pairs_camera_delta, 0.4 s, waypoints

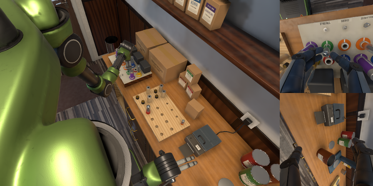R 192 352 715, 65 23 72, 67 -62 -41, 126, tips 0 -75 146, 12 74 147, -12 74 147. L -95 -215 1238, 5 66 75, -26 -72 65, 18, tips 0 18 145, 12 -16 146, -12 -18 147. Base. Camera 996, -2 -59 -81

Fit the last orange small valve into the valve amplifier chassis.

R: position x=+0 y=+0 z=+0 rotation rx=+0.1 ry=+0.0 rz=+0.0 index index_x=+0 index_y=+0 index_z=+0 middle middle_x=+0 middle_y=+0 middle_z=+0 | L: position x=+36 y=+16 z=-55 rotation rx=+0.8 ry=-6.4 rz=-10.0 grip=+23 thumb thumb_x=+0 thumb_y=+12 thumb_z=+0 index index_x=+0 index_y=-13 index_z=+0 middle middle_x=+0 middle_y=-11 middle_z=+0 | base forward=+0 left=+0 turn_left=+0.0
